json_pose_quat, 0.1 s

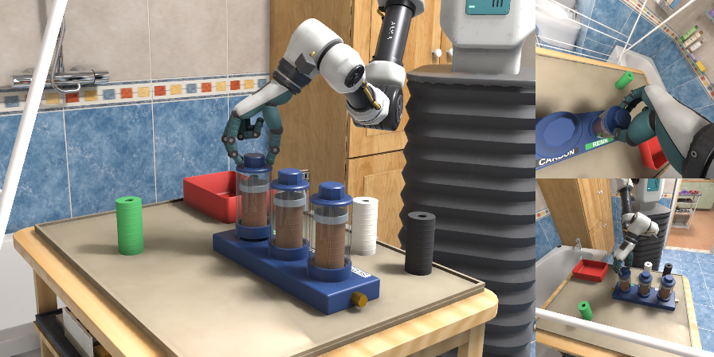R 499 -341 994, 1 1 -100, 36 -93 0, 39, tips 15 20 125, 24 74 125, 6 74 126, -10 40 66, -21 39 59. Base. Camera 1510 112 1244, -89 -38 -25, -39 92 0
{"arm": {"position": [0.499, -0.341, 0.994], "rotation": [0.002, -0.983, -0.184, -0.008], "gripper": 0.039, "thumb": [0.015, 0.020, 0.125], "index": [0.024, 0.074, 0.125], "middle": [0.006, 0.074, 0.126], "ring": [-0.010, 0.040, 0.066], "little": [-0.021, 0.039, 0.059]}, "base": [0.000, 0.000, 0.000]}

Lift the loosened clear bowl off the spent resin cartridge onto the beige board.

{"arm": {"position": [0.499, -0.340, 0.994], "rotation": [0.002, -1.000, -0.004, -0.003], "gripper": 0.031, "thumb": [0.015, 0.021, 0.124], "index": [0.023, 0.070, 0.125], "middle": [0.006, 0.069, 0.125], "little": [-0.021, 0.039, 0.060]}}
